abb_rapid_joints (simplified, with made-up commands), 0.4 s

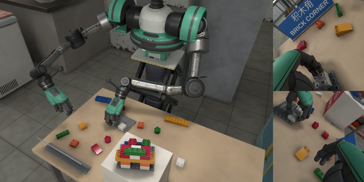R joints 60 47 -54 70 100 -75 -71, 549 -253 104, -1 0 -100, 16 99 0, 45, tips 15 17 125, 24 77 125, 6 76 125, -10 41 66, -22 39 60. L joints 42 19 -71 103 6 -81 67, 437 -47 29, 1 -1 -100, -99 11 -1, 25, tips 15 -28 124, 23 -67 125, 6 -68 125, -10 -43 56, -22 -42 51. Torso joints 254. Base. Camera 1020 410 812, -68 -37 -63, -47 88 0
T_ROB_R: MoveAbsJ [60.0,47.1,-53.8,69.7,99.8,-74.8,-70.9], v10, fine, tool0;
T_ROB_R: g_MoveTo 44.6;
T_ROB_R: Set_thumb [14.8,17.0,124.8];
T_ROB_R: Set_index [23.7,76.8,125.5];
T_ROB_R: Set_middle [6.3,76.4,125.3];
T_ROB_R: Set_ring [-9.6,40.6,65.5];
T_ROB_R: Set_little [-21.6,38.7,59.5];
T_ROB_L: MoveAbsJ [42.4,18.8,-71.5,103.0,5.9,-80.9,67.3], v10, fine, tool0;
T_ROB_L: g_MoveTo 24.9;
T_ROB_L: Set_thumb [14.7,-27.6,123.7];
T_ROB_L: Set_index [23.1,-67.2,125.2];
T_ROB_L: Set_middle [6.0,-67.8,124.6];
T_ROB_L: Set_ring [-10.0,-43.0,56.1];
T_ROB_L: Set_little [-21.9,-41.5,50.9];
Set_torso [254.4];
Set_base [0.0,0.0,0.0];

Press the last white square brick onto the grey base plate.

T_ROB_R: MoveAbsJ [60.0,47.2,-53.7,70.0,99.8,-74.8,-70.7], v10, fine, tool0;
T_ROB_R: g_MoveTo 45.0;
T_ROB_R: Set_index [24.2,76.8,125.5];
T_ROB_R: Set_middle [6.3,76.5,125.7];
T_ROB_R: Set_ring [-9.6,40.5,65.2];
T_ROB_R: Set_little [-21.4,38.8,59.0];
T_ROB_L: MoveAbsJ [42.6,18.5,-71.3,103.3,6.3,-81.9,66.9], v10, fine, tool0;
T_ROB_L: g_MoveTo 27.2;
T_ROB_L: Set_thumb [14.7,-25.9,124.0];
T_ROB_L: Set_index [23.3,-69.1,125.4];
T_ROB_L: Set_middle [6.2,-69.1,125.0];
T_ROB_L: Set_ring [-9.8,-43.3,55.8];
T_ROB_L: Set_little [-21.5,-41.2,51.1];
Set_base [0.1,0.0,0.0];
